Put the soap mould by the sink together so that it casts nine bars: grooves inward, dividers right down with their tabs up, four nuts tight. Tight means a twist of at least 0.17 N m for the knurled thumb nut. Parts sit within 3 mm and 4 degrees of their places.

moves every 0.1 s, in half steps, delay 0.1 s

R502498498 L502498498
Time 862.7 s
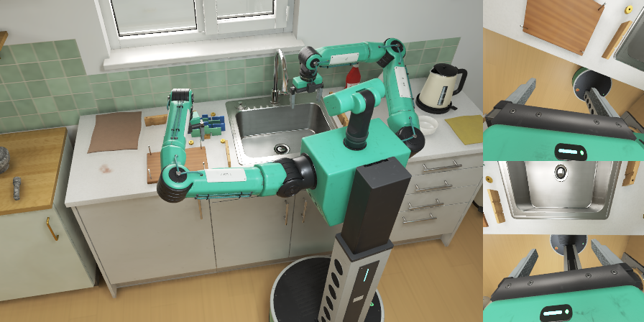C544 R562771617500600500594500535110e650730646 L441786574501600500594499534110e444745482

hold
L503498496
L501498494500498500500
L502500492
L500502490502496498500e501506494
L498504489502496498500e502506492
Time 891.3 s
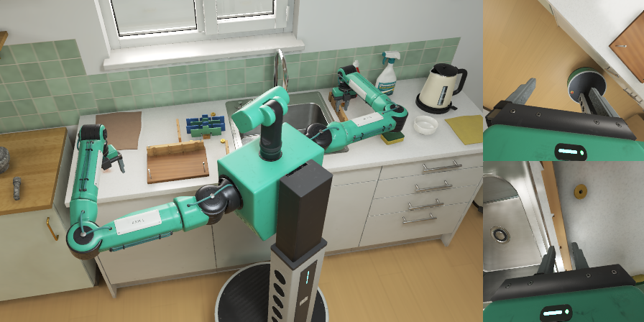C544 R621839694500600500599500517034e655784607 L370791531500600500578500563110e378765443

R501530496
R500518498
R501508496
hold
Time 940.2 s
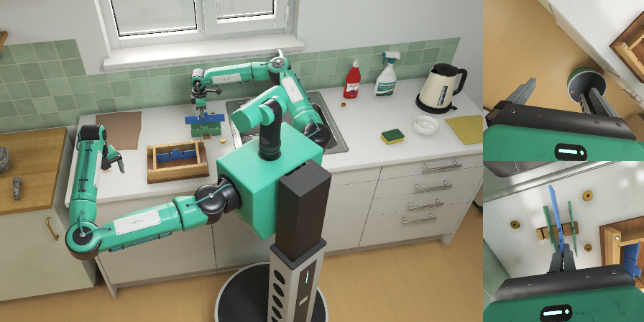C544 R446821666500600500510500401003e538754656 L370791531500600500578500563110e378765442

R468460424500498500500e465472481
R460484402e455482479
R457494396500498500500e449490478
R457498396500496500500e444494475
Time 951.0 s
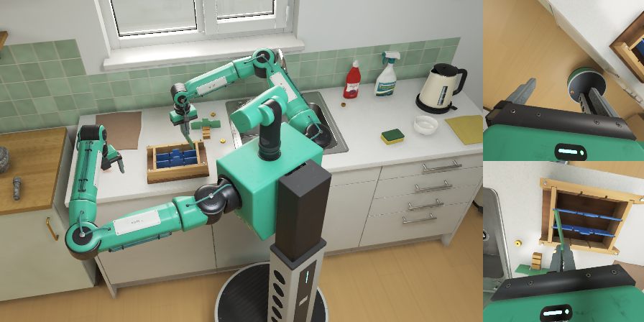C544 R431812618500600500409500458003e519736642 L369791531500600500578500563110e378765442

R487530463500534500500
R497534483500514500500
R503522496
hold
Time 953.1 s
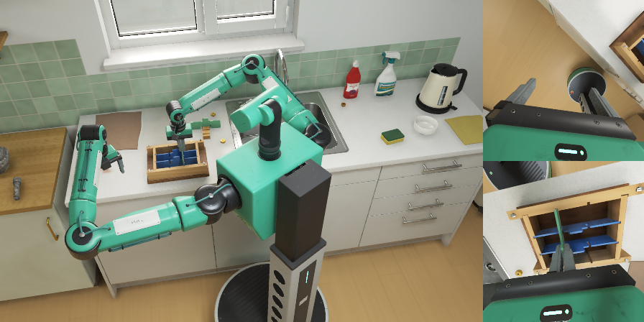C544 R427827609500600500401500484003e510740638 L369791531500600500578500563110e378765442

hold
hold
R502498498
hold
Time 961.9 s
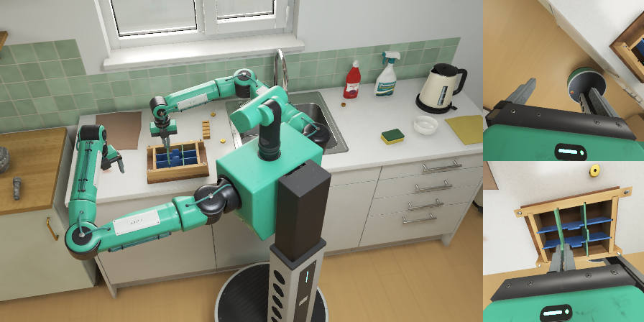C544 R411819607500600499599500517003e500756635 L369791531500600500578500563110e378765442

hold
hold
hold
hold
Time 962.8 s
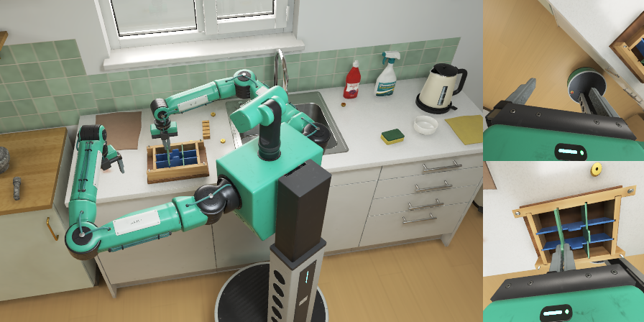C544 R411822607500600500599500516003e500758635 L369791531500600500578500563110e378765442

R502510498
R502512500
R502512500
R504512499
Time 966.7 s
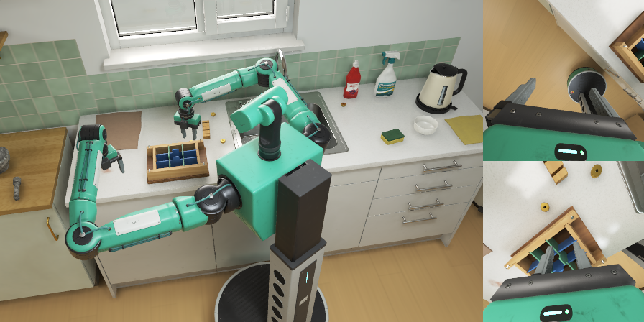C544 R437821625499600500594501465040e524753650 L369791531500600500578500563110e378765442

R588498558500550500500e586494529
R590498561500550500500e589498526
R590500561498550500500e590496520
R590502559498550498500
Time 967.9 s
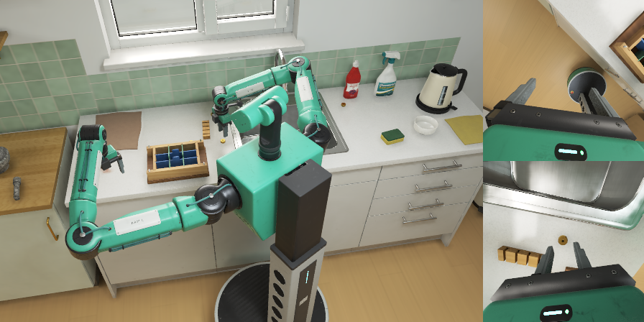C544 R471837649500600500551500414040e561758661 L369791531500600500578500563110e378765442

hold
hold
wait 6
R500512498e488502500
R498528500
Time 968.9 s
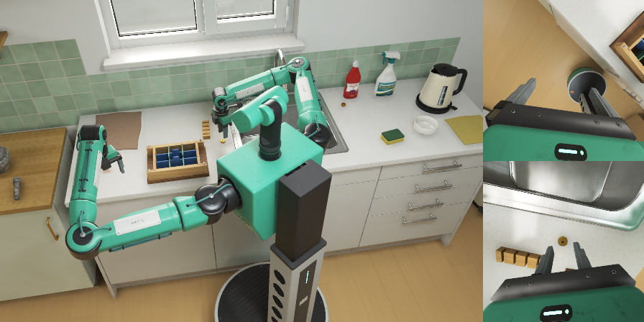C544 R471837648500600500551500414040e560759661 L369791531500600500578500563110e378765442

R498542500
R500548500
R502540498
R504526499
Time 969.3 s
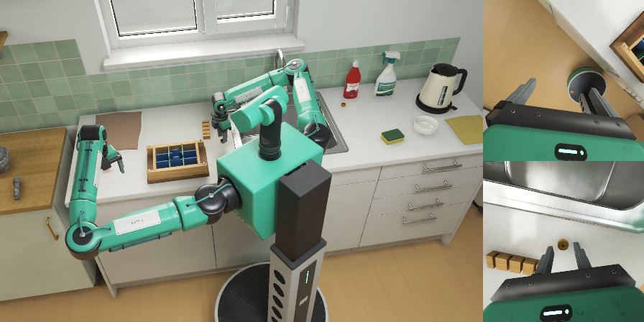C544 R470845648500600499551499414040e558762661 L369791531500600500578500563110e378765442

R504512499
hold
R502498500
R502498500500500500460
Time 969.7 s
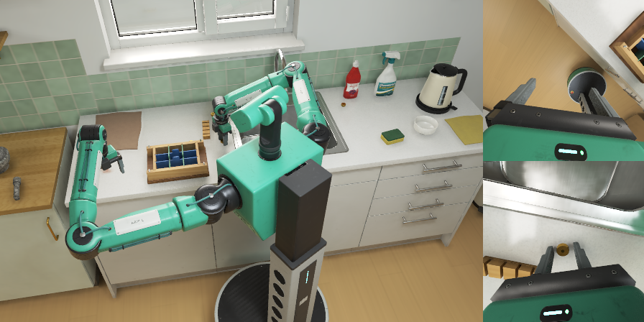C544 R470849648500600500551500414040e557764661 L370791531500600500578500563110e378765442

hold
R502500498
hold
hold
hold
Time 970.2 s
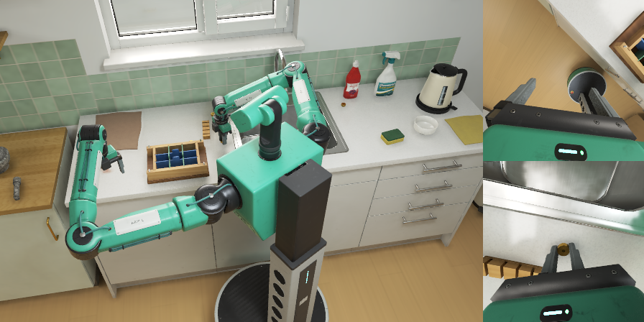C544 R470849648500600500551500414024e557764661 L369791531500600500578500563110e378765442

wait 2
R502480500
R502456500
R502432500
R502422498e505462495
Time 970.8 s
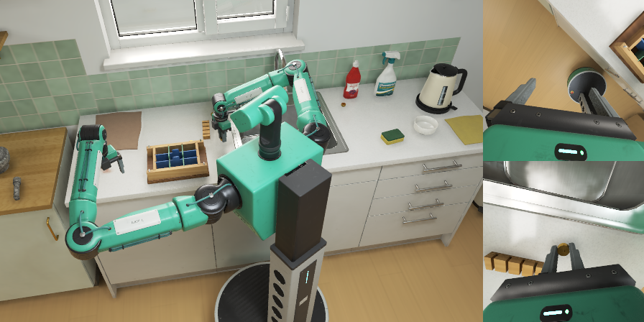C544 R470844648500600500551499414024e558762661 L369791531500600500578500563110e378765442

R502418500e505458493
R498420498500498500500
R482428488500486500500
R460438476500472500500
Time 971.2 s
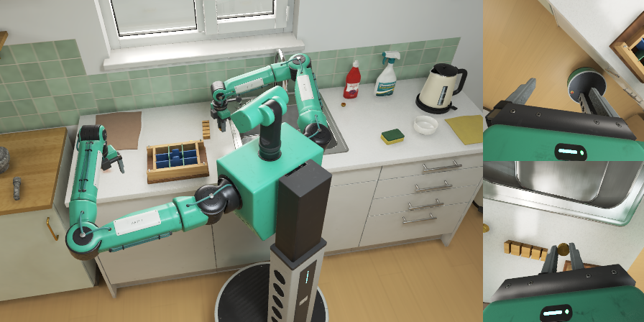C544 R469827648500600500553500415024e560754660 L369791531500600500578500563110e378765442

R439464459500456500500
R421486448500444500500
R417500445500440500500e407506484
R424504450500444502500e414508481
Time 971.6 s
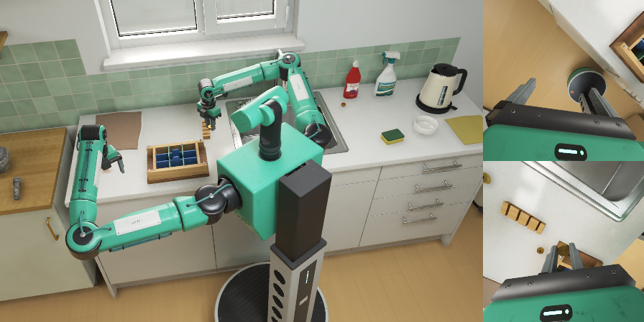C544 R453821638501600500582499442024e543751657 L369791531500600500578500563110e378765442

R452514466500462502500e443512487
R479522484500482502500
R497516495
hold
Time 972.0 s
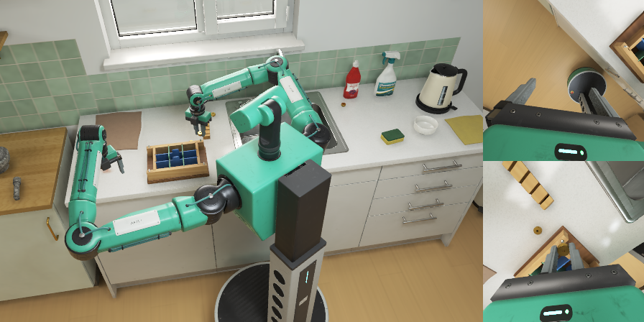C544 R446824633500600500591500458024e535753655 L369791531500600500578500563110e378765442

hold
hold
hold
hold
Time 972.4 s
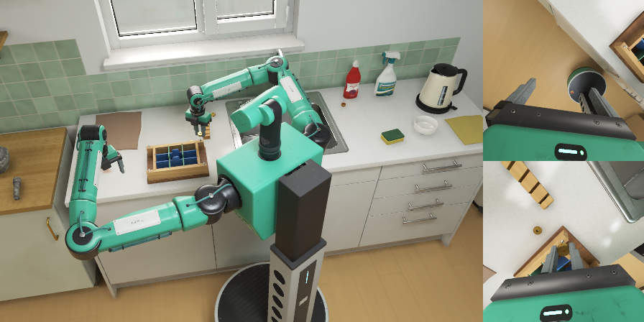C544 R446824633500600500591500457024e535754655 L369791531500600500578500563110e378765442

hold
R502508500
R500516498502498500500
R498520498
R498516498
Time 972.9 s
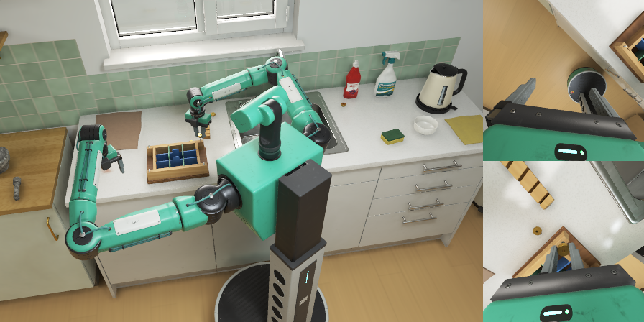C544 R445827633500600500591500458024e535755655 L369791531500600500578500563110e378765442

R502514500
R504510501
R504512499
R502514498
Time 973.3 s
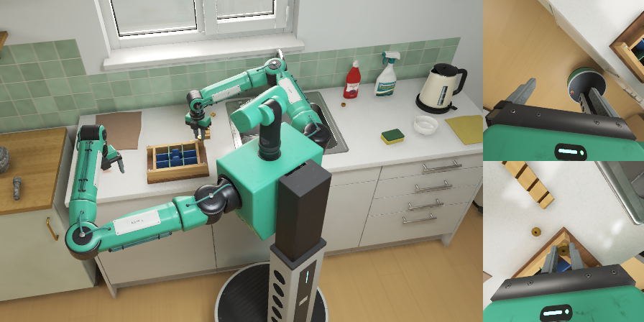C544 R445830633500600500591500458024e534757655 L369791531500600500578500563110e378765442

R502512498
R502510498
hold
R502506498500508500500
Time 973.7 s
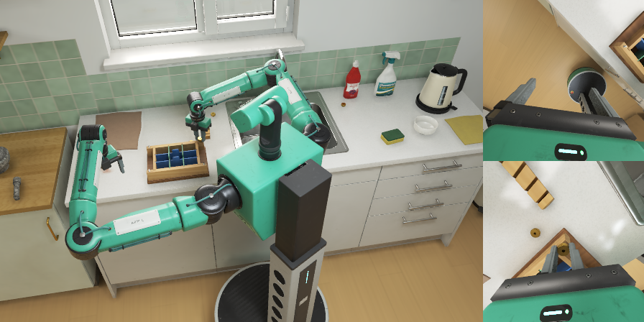C544 R445832633500600501591500458024e534757655 L370791531500600500578500563110e378765442

R502506498500546500500
R502506498500586502500e494494497
R502506498500608502500
R502506500500612502500
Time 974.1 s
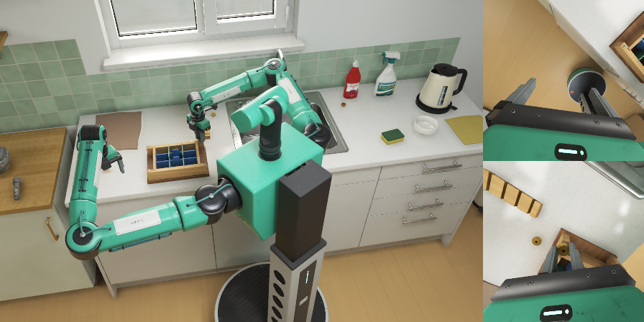C544 R445832633500600501566501425024e533756655 L370791531500600500578500563110e378765442

R502506500500612502500e493486495
R502506500500614500500
R504504501500614500500
R504504501502614500500
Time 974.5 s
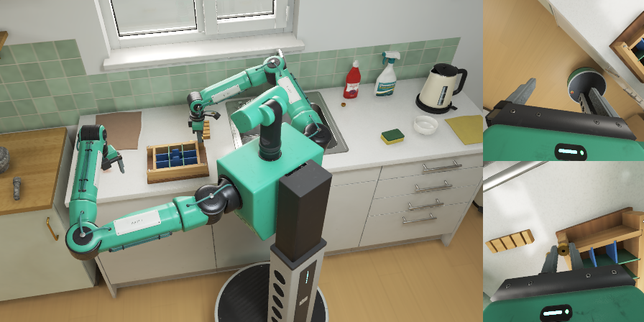C544 R445832633500600500480500402024e533752654 L370791531500600500578500563110e378765442

R504504501502612500500
R504504501502606502500
R504504501502568502500
R504504501500526500500
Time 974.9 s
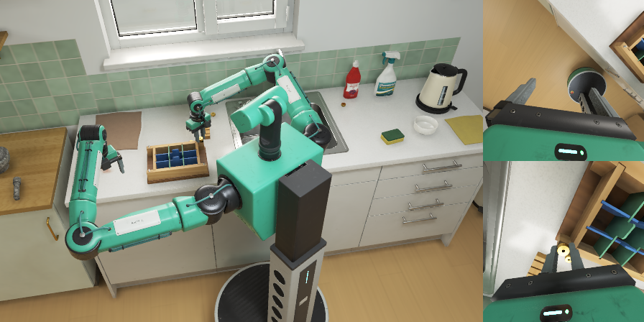C544 R445832633499600501424500435024e532750653 L369791531500600500578500563110e378765442

hold
hold
hold
R504504501500500500517 L514504521500506500460
R504500501 L528510546500512500460
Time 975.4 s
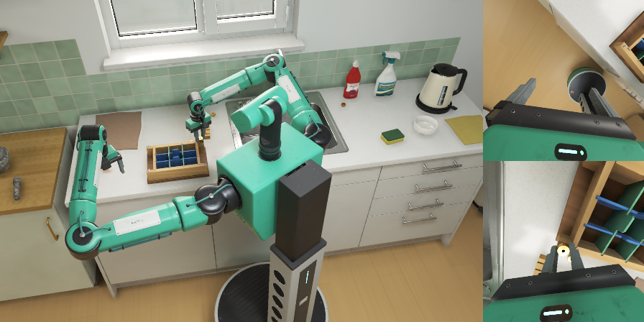C544 R445832633499600501421500439023e532750653 L369791531500600500578500563110e378765442

R504482501e499486496 L542516576500520500460
R508456502 L552520590500526500460
R531442500500492500500 L556522597500528502474
R559444499500484500500 L556522597500528502500e478484600
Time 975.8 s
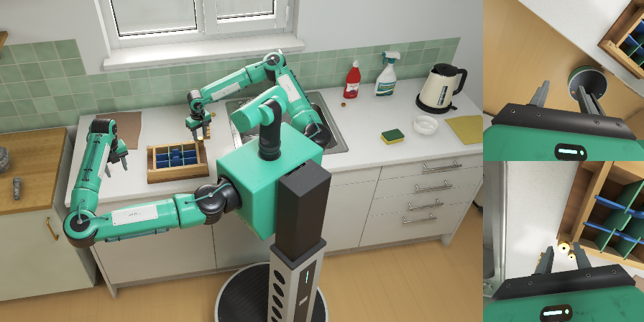C544 R445828633500600501421500439040e533747653 L377794545500600500586500551045e374763454

R589464501500476500500 L556522599502526500500e484486603
R607484503498470500500 L556522599502526500500e488490602
R613496504498466500500 L556524597502528500500e494494605
R613500504500466500500 L554524596500528500500
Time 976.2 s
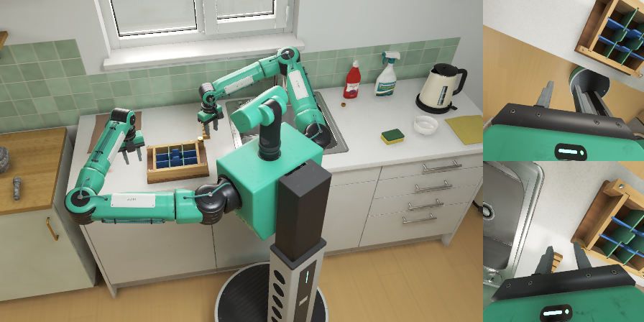C544 R462821634499600501432500427040e550743656 L388800565500600500594500534040e370760475

R614500502500466498500 L554524598500528500500
R614498502498468498500 L554522598502528500500
R614498502498468498500 L554522596502526500500
R614498502498468500500e616520488 L554524596502526500500e524504607
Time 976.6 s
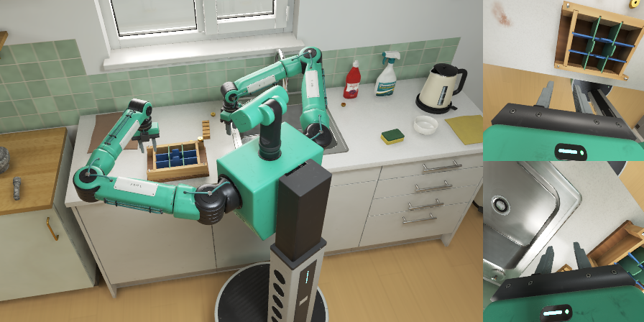C544 R485821635499600501452500412040e574745657 L399805586500600499599500513040e371760498

R613498504500466500500e618522480 L554524596502528500500e532502606
R613500504500466498500e620528473 L552522596502528500500
R614500502500468498500 L552524596502528500500
R611498504498468498500 L552524596502526500500
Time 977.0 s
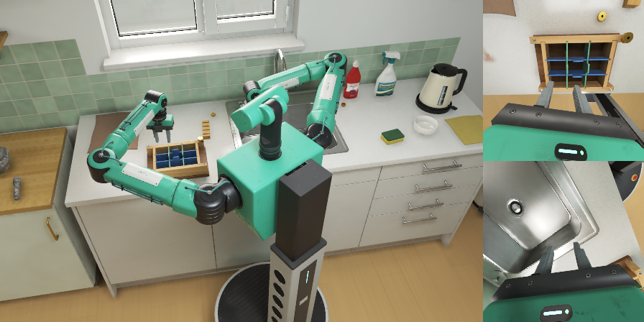C544 R509821636499600501475500403040e600750653 L411810607500600499600500493040e377761521

R610498509498468498500 L551522594502526500500
R611498516500466500500 L550524596500528500500e560514597
R610498522500466500500 L550524596502528500500e565510592
R608498530500468498500 L549528591502526500500
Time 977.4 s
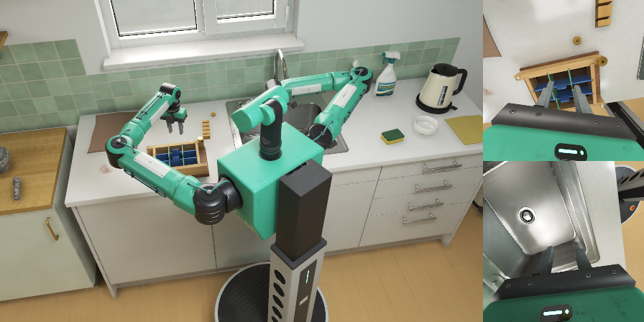C544 R533821638499600500499500400040e626762641 L422816628500600499596500474040e387764541

R605498537500468498500 L539538573502520500500
R601498544500468498500 L526552554502516500500
R598498552500468498500 L513560529502510500500
R593498557500470498500e534550443 L502562511
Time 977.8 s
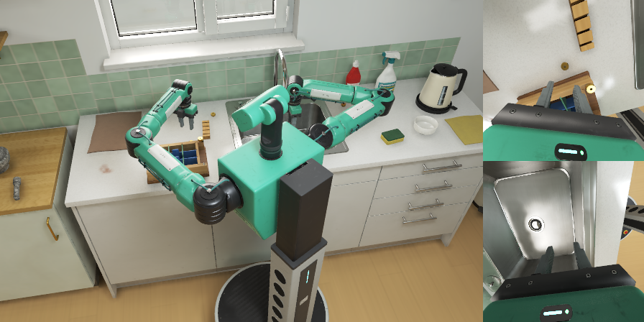C544 R555821646499600500523500403040e645778623 L431824645500600499591500458040e400769556

R589498564500472498500e525542454 L498556500
R586498570500472498500e517530467 L498542498
R585498578500472498500e510514480 L498524498
R580496581500474498500e506504491
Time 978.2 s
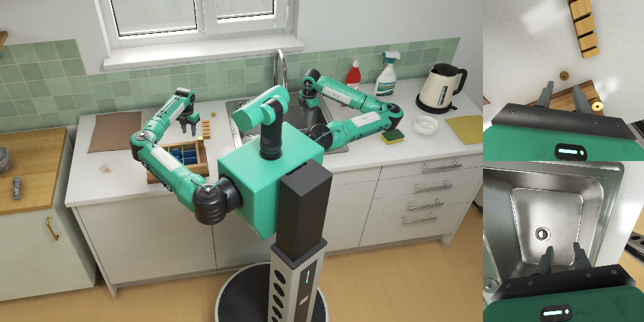C544 R574821659499600500543500410040e652787612 L432836646500600500590500457040e401775558

R579496583502474498500e500498500
R578498581502474498500e497498506
R579496583502474498500
R579496583500474498500
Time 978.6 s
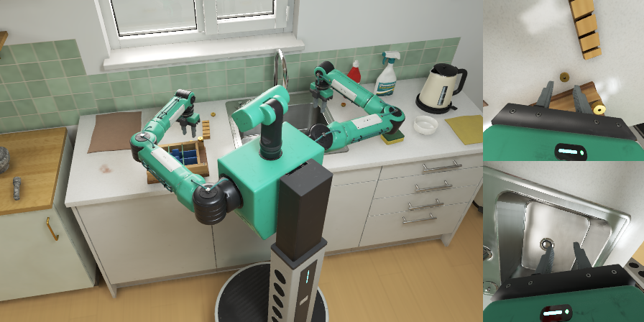C544 R591821676499600499560500420040e653789610 L432837646500600500590500457040e401776558

R578496583500474498500
R578496583502474498500e486478528
R578496583502474498500e481480535
R578496583502474498500e478474539
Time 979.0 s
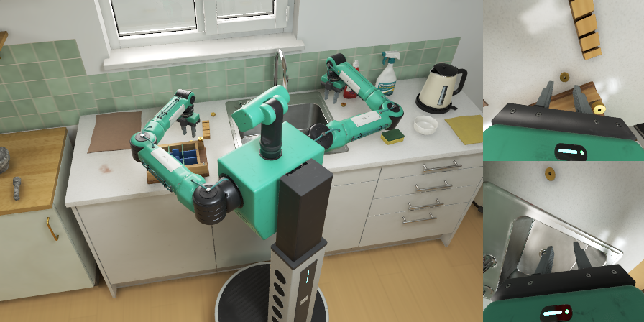C544 R609821696499600499576500435040e650784615 L432837646500600500590500457040e401776558

R578496583502474498500e473466546
R576500578502476498500
R565514566502480498500
R547532550502484498500 L501498496
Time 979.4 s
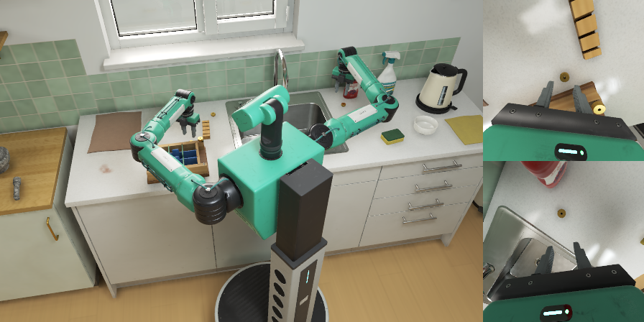C544 R623822711499600499586500449040e647780621 L432837647500600500590500457040e401776558

R527548530
R512556513502496498500
R506552503
R502538498
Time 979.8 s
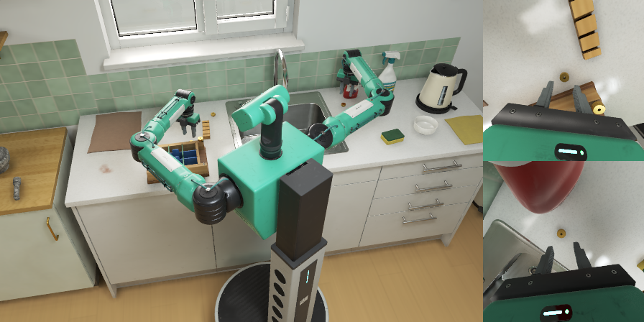C544 R630832718499600499590500456040e644776625 L432837646500600500590500457040e401776557

R500520498
hold
R498496498
hold
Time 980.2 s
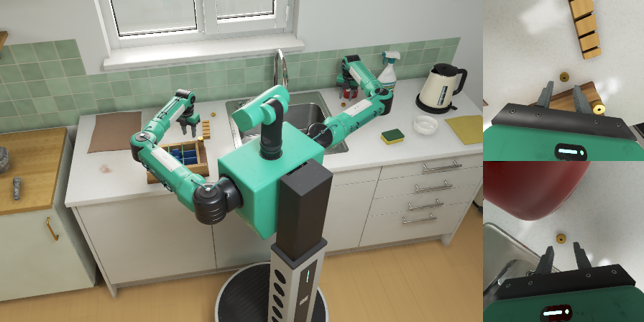C544 R630838718500600500590500456040e643776626 L432837646500600500590500457040e401776557

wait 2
R499496496 L499498496
R497494493 L497498495
hold
R497496495 L499498496
hold
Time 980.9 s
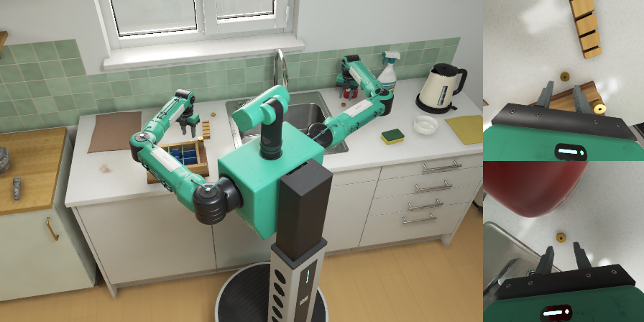C544 R630837718500600500590500456040e644776625 L432837646500600500590500457040e401776557

hold
L501480496
R501494496 L505460495500504500500
R501478496e495498505 L523448488500516500500e504468503
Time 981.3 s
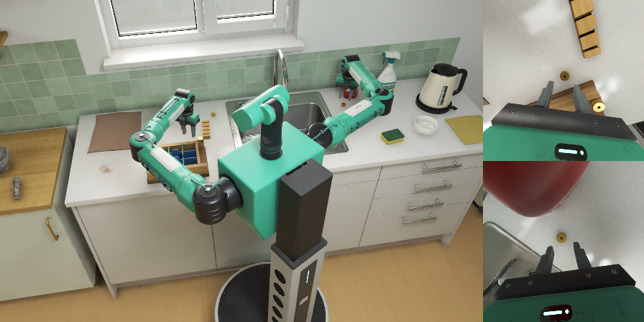C544 R630837718500600500590500456040e644776625 L432835646500600500590500457040e401775557

R499460496 L547450479500528500500
R498440498 L571466469500542500500
R497430493 L585488462500552500500
R487434473 L587504462500556500500
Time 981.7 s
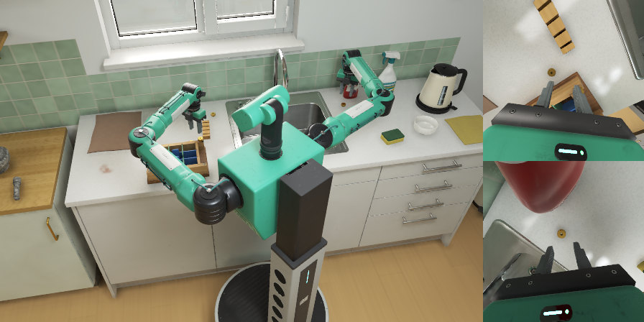C544 R630828718499600500590501456040e644776625 L443827642500600500577500436040e401769557

R476448448 L580512465500552500500
R467466430 L560526473500536500500
R464480426e524536462 L536542483500520500500e510518512
R469490441498498500500 L514544491500510500500
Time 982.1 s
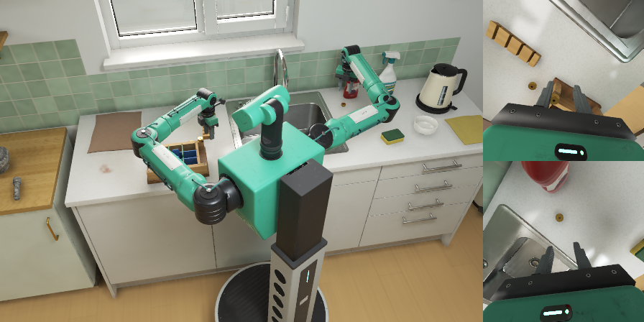C544 R625819707500600500590500456040e648780619 L458831635500600500553501415040e403772559

R479494463 L503534496
R489496482 L498518498
R496498491
hold
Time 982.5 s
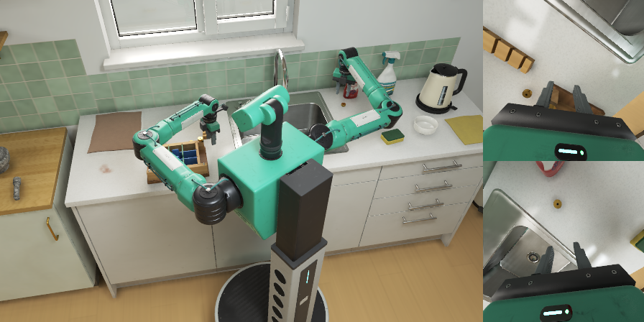C544 R621818701500600500590500457040e651785615 L459837635500600500551500414040e403775559

hold
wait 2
R511500516 L500474498
R523504539 L498452500500494500500
R535508562 L489446506500474500500
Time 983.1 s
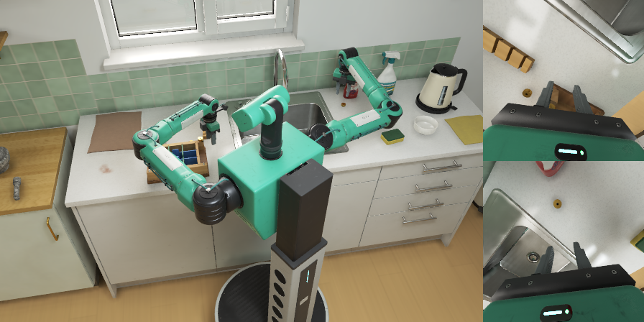C544 R623819703500600499590500457040e649782617 L459834635500600501551501414040e403772559

R538514575 L475458511500454498500
R531528561 L466474518500440498500e504482503
R517544536 L466494518500436500500
R510556512 L473520515500446500500
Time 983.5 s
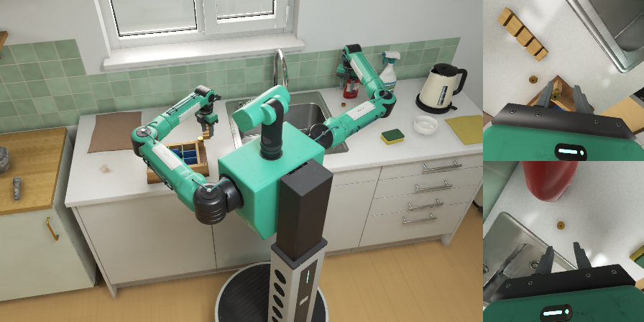C544 R629823716500600499590500457040e644777624 L454827638500600500573500432040e403770559

R504556501 L482540509500464500500
R501550494 L489548502500480500500
R499536496 L496540499
R501518496 L498524498
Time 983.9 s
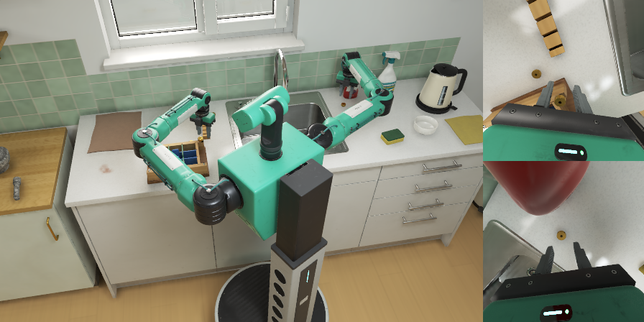C544 R630835718500600499590500457040e643777626 L450834641500600500590500457040e403773559

R501504496
hold
hold
R498496498
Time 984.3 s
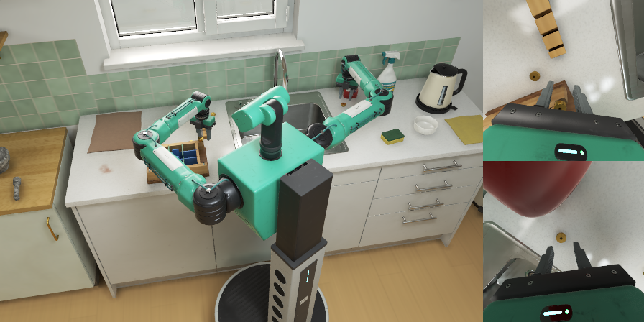C544 R630837718500600499590500457040e643777625 L450837641500600500590500457040e403775559

hold
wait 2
L499474496
L499452496500494500500
L493446496502474500500e502472502
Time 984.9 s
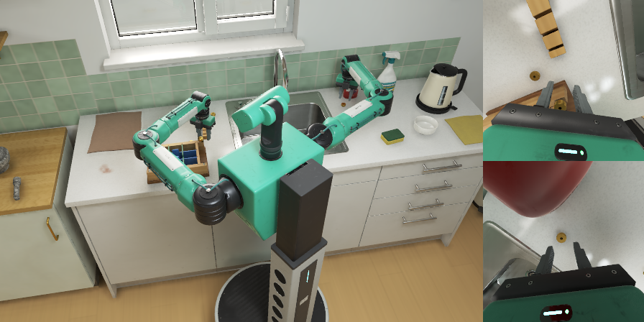C544 R630837718500600499590500457040e643777626 L450836641500600500590500457040e403774559

L486456497500454500500e500470498
L482474498500440500500
L482496497500436500500
L486520497500448500500
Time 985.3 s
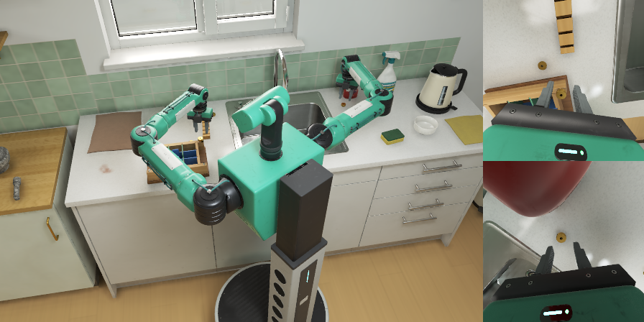C544 R630838718500600499590500457040e643777625 L448827641500600500599500485040e402769558

L489542496500464500500
L494548497502480500500
L496540497
L501522496
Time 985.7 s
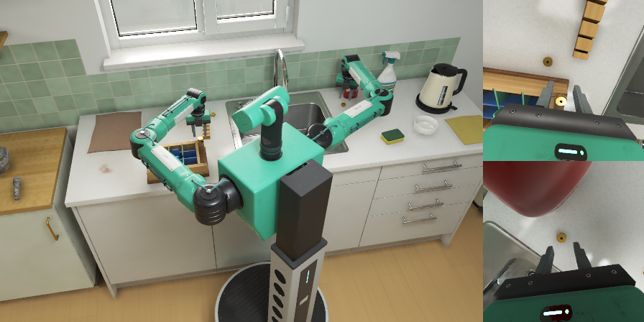C544 R630837718500600499590500457040e643777626 L445834641500600500599500514040e402773558

L501506496500500500500
hold
hold
hold
L496514499
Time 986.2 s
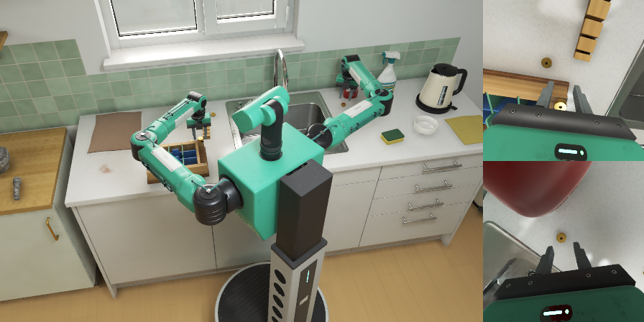C544 R630837718500600499590500457040e643777625 L445837641500600500599500514040e402775558

L492532498
L492548498e506526503
Re497492506 L496552497e509524504
L498546498
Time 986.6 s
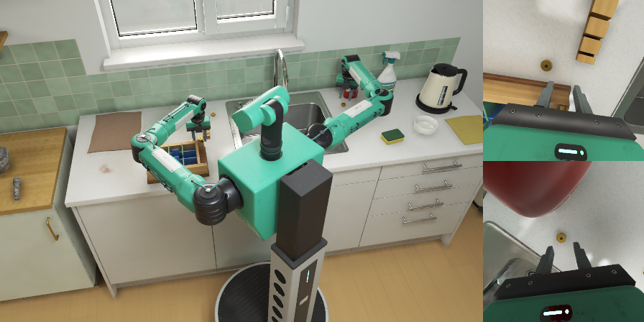C544 R630837718500600499590500457040e643776626 L444843641500600500599500514040e402778558

L501532496
L500512498
L501504496
hold
